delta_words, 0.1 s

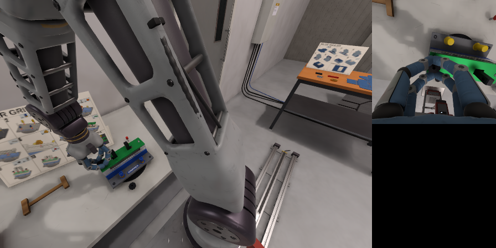R -334 440 275, -2 100 3, 51 -1 86, 0, tips 19 -5 145, 18 2 145, -18 7 146, -18 -5 145. Base. Camera 564, 0 66 75, 100 0 0

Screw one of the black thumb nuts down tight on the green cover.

R right 1 near 1 tipnear 1 cw 31 tipleft 1 open 1t499508495i500488493m500486493r500512493 B500500500
